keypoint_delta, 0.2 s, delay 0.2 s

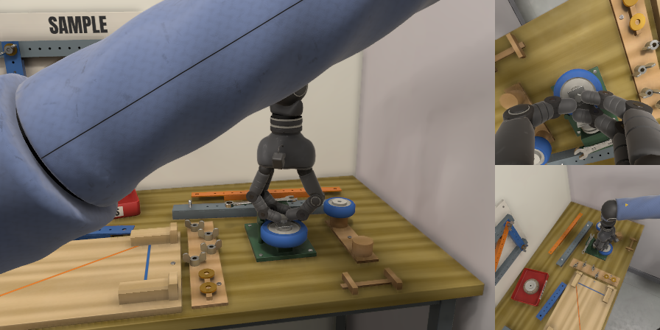R 69 362 789, 0 100 -1, -95 0 32, 0, tips 0 -13 159, 15 14 161, -15 3 157. Base. Camera 434, -1 30 95, 100 2 0

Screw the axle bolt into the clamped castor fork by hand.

R504502495491500489512500513t500508495i500490495m500500500 B500500500
